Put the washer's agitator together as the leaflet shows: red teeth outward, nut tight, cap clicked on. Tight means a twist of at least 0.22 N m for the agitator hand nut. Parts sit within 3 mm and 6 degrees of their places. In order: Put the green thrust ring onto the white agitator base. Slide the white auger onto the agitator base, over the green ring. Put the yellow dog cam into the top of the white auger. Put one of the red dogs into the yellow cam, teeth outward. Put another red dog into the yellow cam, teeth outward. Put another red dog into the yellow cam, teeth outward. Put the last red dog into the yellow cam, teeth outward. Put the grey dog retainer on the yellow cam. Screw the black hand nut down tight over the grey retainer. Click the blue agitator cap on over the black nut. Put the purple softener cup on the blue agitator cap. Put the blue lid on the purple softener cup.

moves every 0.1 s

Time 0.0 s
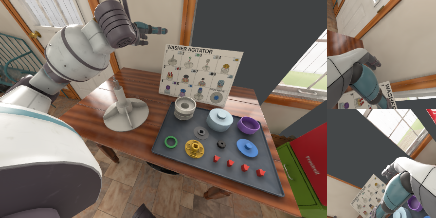C546 R607525300430516570572518567119t521486652i530630654m506630655e610619202 L489533399573522564567463436119t521514652i530370654m506370654e372568335 E542547

hold
R500498500e502497496 L500498500e504506501
R500493500e506490489 L499493500e513517502
R500487499e508482484 L499487499e520521502
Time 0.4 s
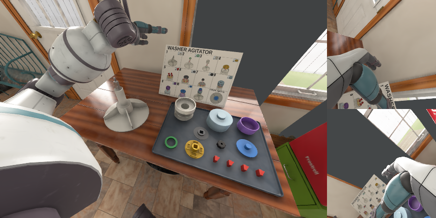C546 R607524300430516570572518567119t521486652i530630654m506630655e611619201 L489533399573522564567463436119t521514652i530370654m506370654e374573336 E542547

R500481499e508476482 L500482499e524518502
R500477499e508471483 L500477499e527513502
R500473499e509468486 L500473500e529509504
R500474500e508470488 L501474500e527505503
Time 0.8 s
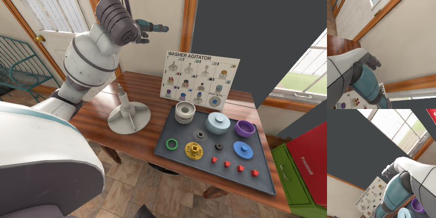C546 R608522302430516570572517568119t521486652i530630654m506630655e617616196 L491531401574522564567463436119t521514652i530370654m506370654e387588339 E542547

R500476500e506472490 L501476501e524501502
R500480500e502476491 L500480501e518498499
R500478500e502476491 L500479500e519497499
R500477500501500500500e503475491 L500478500e520496499
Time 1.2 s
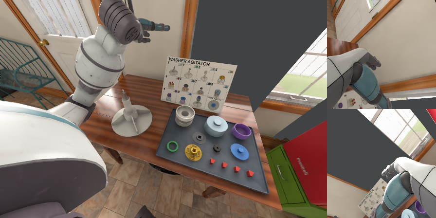C546 R610522303430516570572517568119t521486652i530630654m506630655e620614194 L492531402574522564567463436119t521514652i530370654m506370654e398597341 E542547

R500478500e503475492 L500478500e520495499
R500479500e502476493 L500479500e519495498
R500479500e502475493 L500479500e519494498
R500480499e502475492 L500479500e519494497
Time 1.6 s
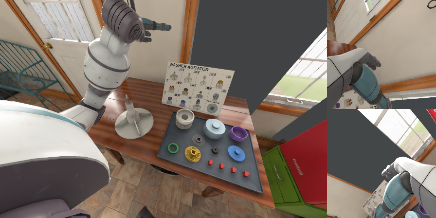C546 R611522305430515570572517568119t521486652i530630654m506630655e623612192 L494530404573522564567463436119t521514652i530370654m506370654e408603342 E542547

R500480499e502475492 L500479500e521494497
R500479500e502475493 L501480500e523494496
R500480501e502474492 L501481500e525495495
R501481500e502474490 L500481500e529496493
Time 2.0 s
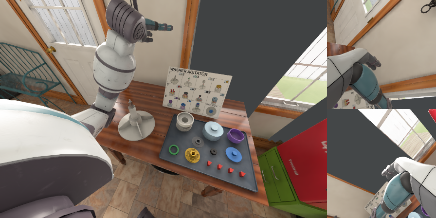C546 R613523307430515570572517568119t521486652i530630654m506630655e625611191 L495531406574522564567463436119t521514652i530370654m506370654e420610343 E542547

R501483500e500475488 L500484500e531498490
R501489500e498479486 L501489500e529501486
R501497501499500500500e499486487 L501496501e531507487
Re501494492 L501501501499499500500e524508492
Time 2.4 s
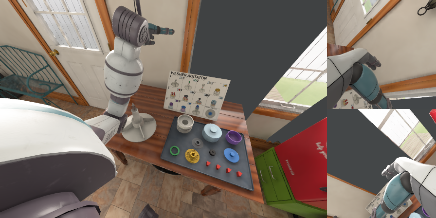C546 R615526309430516570572517568119t521486652i530630654m506630655e627610187 L497535408574522564567463435119t521514652i530370654m506370654e434619340 E542547

Le512504499
R500499500
hold
hold
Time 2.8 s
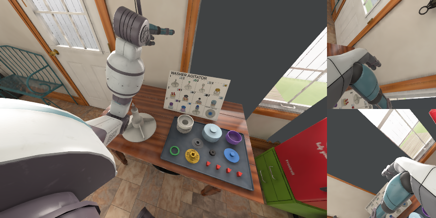C546 R615527309430516570572518568119t521486652i530630654m506630655e627610186 L497535408573522564568463436119t521514652i530370654m506370654e437620339 E542547

B498501504
R500499500 B492505514
B483509529
B474514545
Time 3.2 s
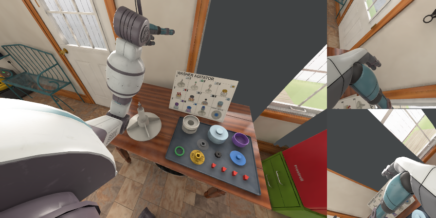C547 R615528309430516570571518568119t521486652i530630654m506630655e626609184 L497535408573523565568463437119t521514652i530370654m506370654e439619340 E542547

B467517557
B461520566
B458521570
B458521572
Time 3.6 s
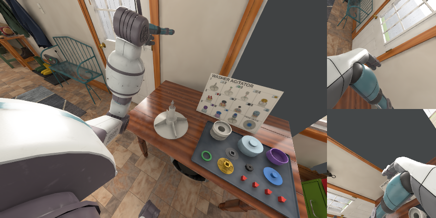C547 R615527309430516570571518568119t521486652i530630654m506630655e629609183 L497535408573522564568463436119t521514652i530370654m506370654e443619341 E542547

B460519569
B463518563
B469516553
B476512541
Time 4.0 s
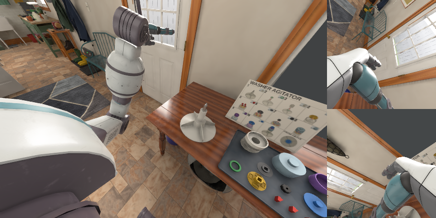C546 R615526309430516570572517568119t521486652i530630654m506630655e629610185 L497535408573522564567463436119t521514652i530370654m506370654e442620341 E542547

B485507527
hold
hold
hold
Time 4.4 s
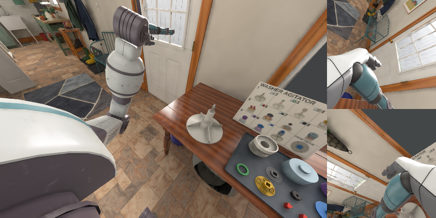C546 R615527309430516570572517568119t521486652i530630654m506630655e627609187 L497535408573522564567463436119t521514652i530370654m506370654e437619339 E542547

hold
hold
hold
hold
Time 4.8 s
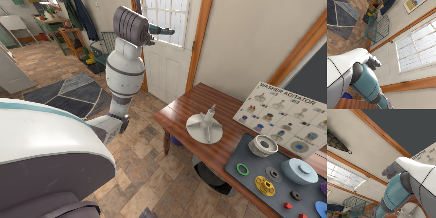C546 R615527309430516570572517568119t521486652i530630654m506630655e627610186 L497535408573522565568463436119t521514652i530370654m506370654e438619340 E542547

hold
hold
hold
E498500
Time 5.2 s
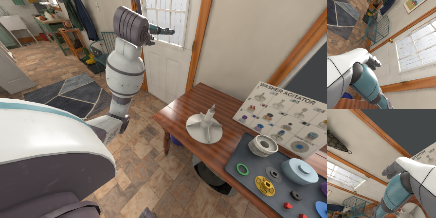C546 R615527309430516570572517568119t521486652i530630654m506630655e627609186 L497535408573522565568463436119t521514652i530370654m506370654e437619340 E542547

E484501
E456503
E422506
E391509
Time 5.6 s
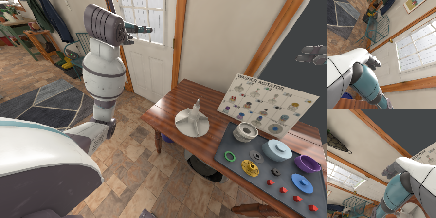C547 R597526331417516554556517581119t521486652i530630654m506630655e633609213 L461535404558522578579463451119t521514652i530370654m506370654e416619324 E530548

E369511
E360511
E364511
E382509
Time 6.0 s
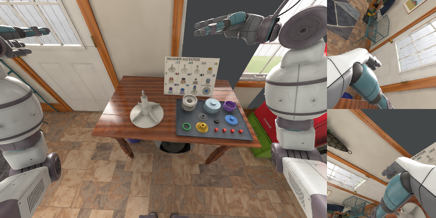C550 R526526367401516500503517598119t521486652i530630654m506630655e621608289 L372534354506522597593463503119t521514652i530370654m506370654e378618263 E497550

E411507
hold
hold
hold
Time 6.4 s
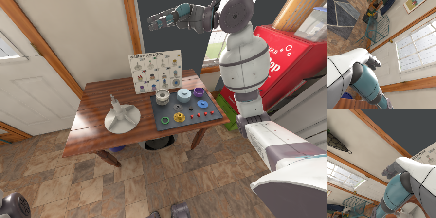C551 R493525369404516477480517596119t521486652i530630654m506630655e604608316 L347533320483522596590463525119t521514652i530370654m506370654e374618233 E483551

hold
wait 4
Ri498500500m500490500
Ri496500500m500463493
Ri493500499m501436468
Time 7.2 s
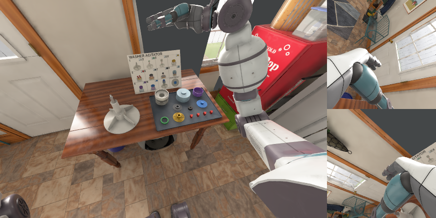C551 R492525369404516476479517596115t521486652i528629654m506615654e603608316 L347533320482522596589463525119t521514652i530370654m506370654e374618233 E483551

Ri494500499m502440450
Rm503466449
Rm502489470
hold
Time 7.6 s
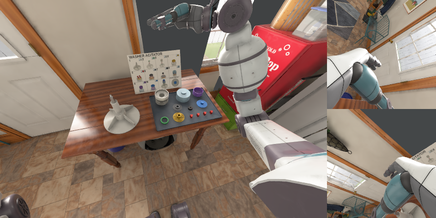C551 R492525369404516476479517596086t521486652i522629653m508555596e603608316 L347533320482522596589463525119t521514652i530370654m506370654e374618233 E483551

Rm500499497
hold
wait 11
R501502500i499498501 L501501501500501500500
R504512503501502498500t500504501i499489502 L507507506497508501500
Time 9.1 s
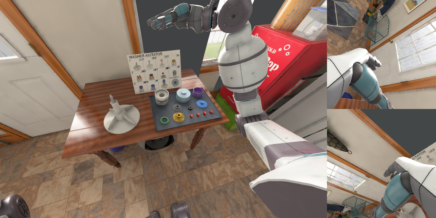C551 R492525369404516476479517596085t521486652i522629653m508554593e604608316 L347533320483522596589463525119t521514652i530370654m506370654e374618232 E483551

R507524505501504496500t500507502i500486502 L515514512494515503500
R512536501501506495500t500509501i500486501 L520526517492522504500
R515545496501506495500t500510501i500489500 L522537519492526505500e508516472
R516549492502506495500t500511500i500489500 L523543520492527506500e508517466
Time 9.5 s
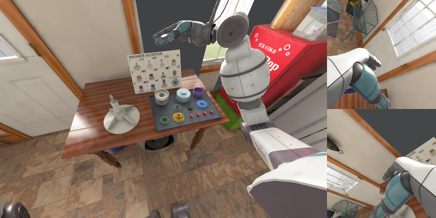C551 R497540370404522484488517598066t522496654i521612655m508554593e611613306 L356544326510532594595469501119t521514652i530370654m506370654e377622225 E483551

R515550490502506494500t500510500i500490500 L523544520492528507500
R515550490502507494500t500509500i500496500 L522544520493528508500
R515551489502506494500t500509500i500497500 L522545520493528509500
R515550489501506494500t500505500i500500499e513519454 L523546520494528510500
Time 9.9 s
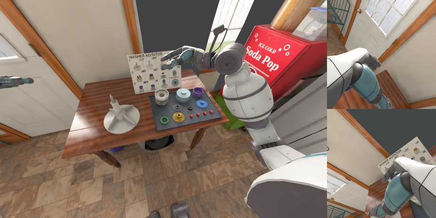C551 R504562366405531494498514599050t522508654i521603655m508554593e620622287 L367564335541546579591479465119t521514652i530370654m506370654e378627213 E483551

R514549489501506494500t500507500i501489499m500500498e510518454 L524546521495528510500
R513550488502506494500t500498499i500499500m500500499e510516453 L524546521496528510500
R514550488502507494500t500500499 L524546521497528510500
R514550488501507494500t500502500i500501501m500500501 L525546521499528510500
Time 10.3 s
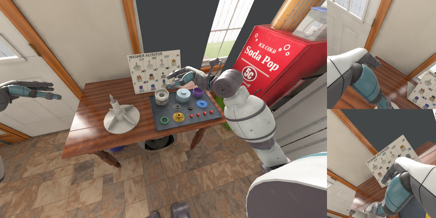C551 R510584362408539504509512599046t522511653i522600654m508554592e624629266 L378584342561558554572488432119t521514652i530370654m506370654e376626208 E483551

R514550488501506494500i500501500 L525545521500527510500
R513551487501506494500i500501500 L526545520500526511500e500499511
R513550487502507495500 L526542518501525510500
R512550487502507495500 L522533514501520507500
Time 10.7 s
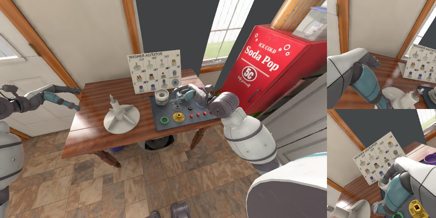C551 R516606357412546514520508598043t522514654i522601655m508554593e624634244 L390603349568568529541497409119t521514652i530370654m506370654e376625211 E483551

R512550486501506494500 L515523510501513505500
R511550485501506494500 L508512505501506503500
R510550485502507494500
R507549485502507494500
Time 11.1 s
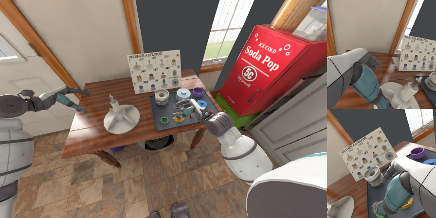C551 R521625352417552522528505596043t522515654i522601655m508554593e619637222 L394609352567571521530500405119t521514652i530370654m506370654e376625214 E483551

R505546485501506495500 L500500500
R501537488501504496500e482504468
R497525493501503497500e485504480
R497513497
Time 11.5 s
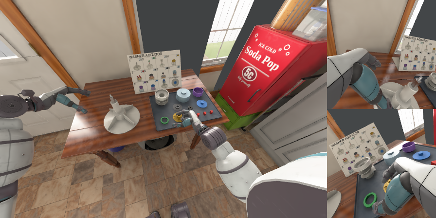C551 R522644347423557530536500593043t522515654i522601655m508554593e612640208 L394609352567571521530500405119t521514652i530370654m506370654e376625214 E483551

hold
hold
hold
R491503504
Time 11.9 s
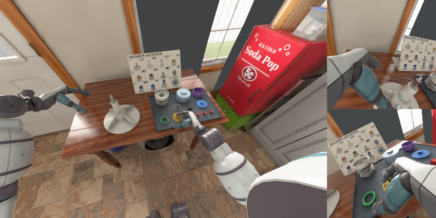C551 R522645347424557530536500593043t522515654i522601655m508554593e611640207 L394609352567571521530500405119t521514652i530370654m506370654e376625214 E483551

R482506508
R476508510
R475508511
R475509511
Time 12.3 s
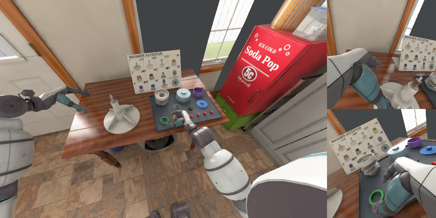C551 R512649351424557530536500593043t522515654i522601655m508554593e601645211 L394609352567571521530500405119t521514652i530370654m506370654e376625214 E483551

R477511509
R484512506
R490512504
R495511502
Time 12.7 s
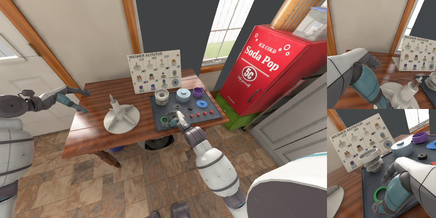C551 R506653353424557530536500593043t522515654i522601655m508554593e593648214 L394609352567571521530500405119t521514652i530370654m506370654e376625214 E483551

R496510501
R498506501
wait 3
Rt499503500i499497500
R500501500t499506500i499493500
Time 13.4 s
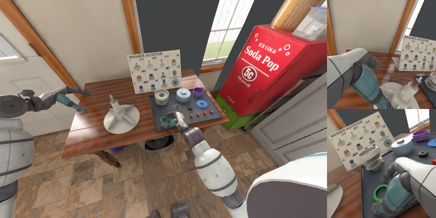C551 R505656354424557530536500593042t522515654i522601655m508554593e592649213 L394609352567571521530500405119t521514652i530370654m506370654e376625214 E483551

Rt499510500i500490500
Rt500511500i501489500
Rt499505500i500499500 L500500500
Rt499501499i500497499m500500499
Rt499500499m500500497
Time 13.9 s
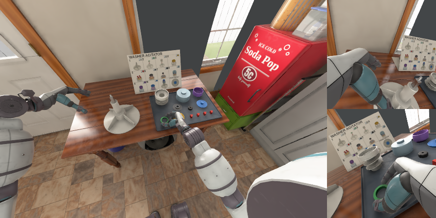C551 R505656354424557530536500593033t522521654i522595655m508554592e592649213 L394609352567571521530500405119t521514652i530370654m506370654e376625214 E483551

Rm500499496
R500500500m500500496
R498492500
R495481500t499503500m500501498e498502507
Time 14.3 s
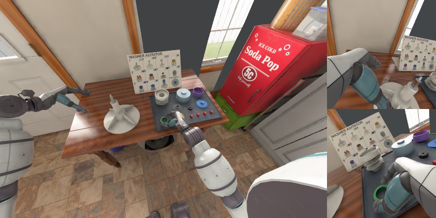C551 R504654354424557530536500593034t521520653i521594654m508554588e592649214 L394609352567571521530500405119t521514652i530370654m506370654e376625214 E483551

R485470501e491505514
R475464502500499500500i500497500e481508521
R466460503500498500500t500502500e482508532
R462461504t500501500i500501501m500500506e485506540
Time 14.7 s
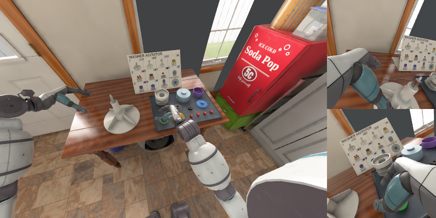C551 R493638355423557529535500594030t521523653i522591654m508555587e586652222 L394609352567571521530500405119t521514652i530370654m506370654e376625214 E483551

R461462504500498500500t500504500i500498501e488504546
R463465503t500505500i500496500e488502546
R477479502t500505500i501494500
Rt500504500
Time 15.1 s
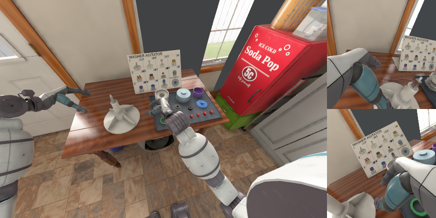C551 R480627356423557528534500594023t521528653i522587655m508555593e580653238 L394609352567571521530500405119t521514652i530370654m506370654e376625214 E483551

Ri500496499m500500499
Rt500499500i500499500m500499500
R503498499500500500500t500497500i499504500
R511493497t500494500i499508500m500500501
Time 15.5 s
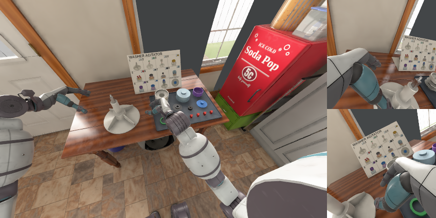C551 R481626355423557528534500594022t521528653i523586655m508554593e580653239 L394609352567571521530500405119t521514652i530370654m506370654e376625214 E483551

R522492495t500491500i499510500
R535500492500501500500t500490500i499511500
R542510489t500491500i499509500e542489475
R545516489i500505500e547485471
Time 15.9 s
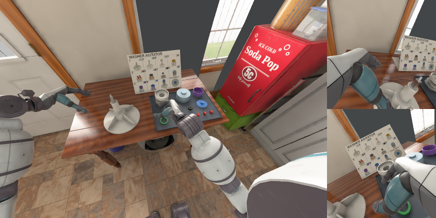C551 R496627352423557529535500594041t521516653i521600655m508554593e593650232 L394609352567571521530500405119t521514652i530370654m506370654e376625214 E483551

R544520490e545482468
R542523490500501500500e542480466
R540526490
R536529492500501500500
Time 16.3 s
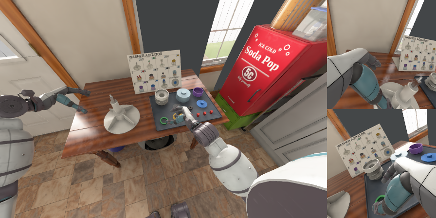C551 R514638348423557529535500594043t521515653i522601655m508554593e611642219 L394609352567571521530500405119t521514652i530370654m506370654e376625214 E483551

R527528495
R512524499
R500517502
R497508502
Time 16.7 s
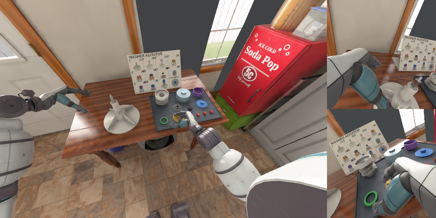C551 R519647347423557529536500593043t521515653i522601655m508554593e616638212 L394609352567571521530500405119t521514652i530370654m506370654e376625214 E483551

hold
hold
R490503504
R479507509
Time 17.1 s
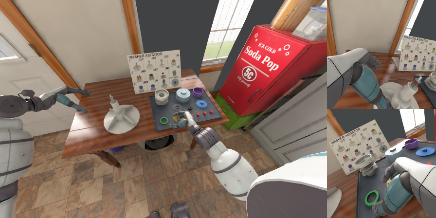C551 R516648349423557529536500593043t521515653i522601655m508554593e613640213 L394609352567571521530500405119t521514652i530370654m506370654e376625214 E483551

R472509511e474516513
R471510511e474515513
R478512509
R486513506
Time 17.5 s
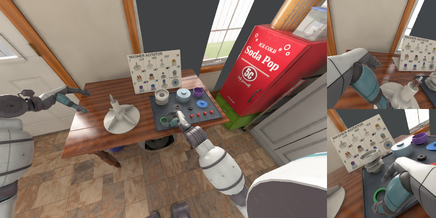C551 R506652353424557529536500593043t521515653i522601655m508554593e603646218 L394609352567571521530500405119t521514652i530370654m506370654e376625214 E483551

R492513503
R495512502
R498507501
hold
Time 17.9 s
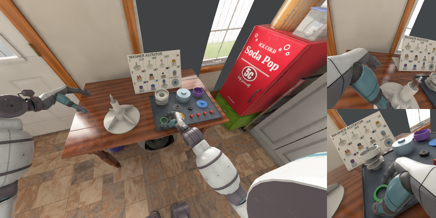C551 R503656353423557529536500593043t522515653i522601655m508554593e600647218 L394609352567571521530500405119t521514652i530370654m506370654e376625214 E483551

hold
R500501500t499505500i499497500
Rt499509500i499493500
Rt499512500i500490500
Rt500511500i501488500
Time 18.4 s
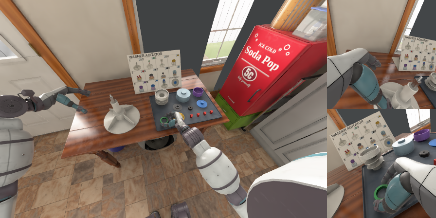C551 R503656353423557530536500593033t522522654i521596655m508554593e599647218 L394609352567571521530500405119t521514652i530370654m506370654e376625214 E483551

Rt499500500i500498500m500500499
Rt499500499i500498499m500500497
Rm500500496
Rt499504499i500496499m500500496
Rm500500497
